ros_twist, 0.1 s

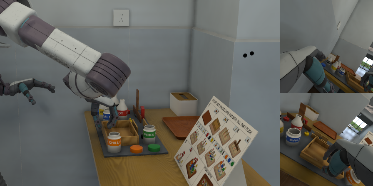R 444 -289 73, 4 -3 -100, 84 -54 5, 21, tips 22 37 153, 34 79 154, 9 78 155. L 373 115 140, 35 -85 -38, -92 -25 -29, 119, tips 21 14 152, 30 -130 154, 6 -130 154. Base. Camera -662 -1641 672, 68 69 -25, 72 -70 2

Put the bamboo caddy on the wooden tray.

right_twist: {linear: {x: 0.000, y: 0.008, z: -0.089}, angular: {x: 0.00, y: 0.00, z: 0.00}}
right_gripper: {position: 0.012}
right_thumb: {thumb_x: 0.000, thumb_y: 0.000, thumb_z: 0.000}
right_index: {index_x: 0.000, index_y: 0.000, index_z: 0.000}
right_middle: {middle_x: 0.000, middle_y: 0.000, middle_z: 0.000}
left_twist: {linear: {x: 0.000, y: 0.000, z: 0.000}, angular: {x: 0.00, y: 0.00, z: 0.00}}
left_gripper: {position: 0.119}
left_thumb: {thumb_x: 0.000, thumb_y: 0.000, thumb_z: 0.000}
left_index: {index_x: 0.000, index_y: 0.000, index_z: 0.000}
left_middle: {middle_x: 0.000, middle_y: 0.000, middle_z: 0.000}
cmd_vel: {linear: {x: 0.000, y: 0.000}, angular: {z: 0.00}}
